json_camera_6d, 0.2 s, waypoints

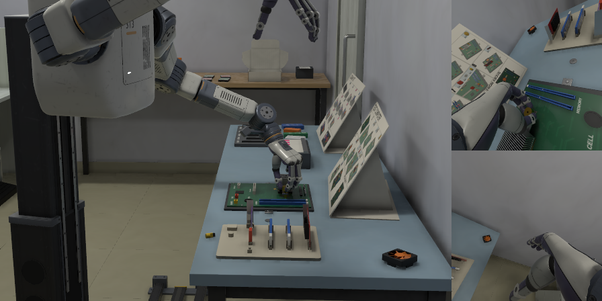R 122 -238 1437, 0 97 23, 96 6 -28, 96, tips 15 -12 123, 21 106 124, 4 106 125, -13 107 122, -28 104 102. L 179 107 2109, 0 97 23, -74 -15 66, 9, tips 22 -35 123, 24 -60 125, 4 -58 124, -10 -41 57, -22 -41 52. Base. Camera 1431, 0 -97 -23
{"right": {"position": [0.122, -0.238, 1.437], "rotation": [0.285, -0.218, 0.933, 0.958, 0.061, -0.279], "gripper": 0.096, "thumb": [0.015, -0.012, 0.123], "index": [0.021, 0.106, 0.124], "middle": [0.004, 0.106, 0.125], "ring": [-0.013, 0.107, 0.122], "little": [-0.028, 0.104, 0.102]}, "left": {"position": [0.179, 0.107, 2.109], "rotation": [-0.673, 0.170, -0.719, -0.739, -0.152, 0.656], "gripper": 0.009, "thumb": [0.022, -0.035, 0.123], "index": [0.024, -0.060, 0.125], "middle": [0.004, -0.058, 0.124], "ring": [-0.010, -0.041, 0.057], "little": [-0.022, -0.041, 0.052]}, "base": [0.000, 0.000, 0.000]}

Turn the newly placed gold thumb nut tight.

{"right": {"position": [0.122, -0.237, 1.437], "rotation": [0.285, -0.218, 0.933, 0.959, 0.061, -0.278], "gripper": 0.096, "thumb": [0.015, -0.012, 0.123], "index": [0.021, 0.106, 0.124], "middle": [0.004, 0.106, 0.125], "ring": [-0.013, 0.107, 0.122], "little": [-0.028, 0.104, 0.102]}, "left": {"position": [0.179, 0.106, 2.109], "rotation": [-0.723, 0.165, -0.670, -0.690, -0.158, 0.706], "gripper": 0.000, "thumb": [0.015, -0.061, 0.112], "index": [0.021, -0.045, 0.119], "middle": [0.006, -0.047, 0.119], "ring": [-0.010, -0.042, 0.057], "little": [-0.021, -0.042, 0.050]}, "base": [0.000, 0.000, 0.000]}
